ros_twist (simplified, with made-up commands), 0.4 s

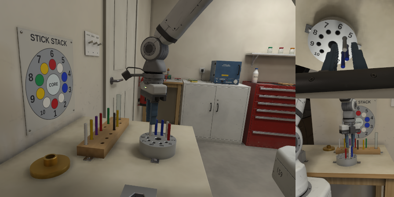R 529 -114 98, 0 0 -100, 58 -81 0, 24. Camera 398 442 283, 25 -95 -20, -96 -26 5

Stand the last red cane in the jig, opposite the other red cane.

twist: {linear: {x: 0.118, y: 0.002, z: 0.085}, angular: {x: 0.00, y: 0.00, z: 0.20}}
gripper: {position: 0.024}
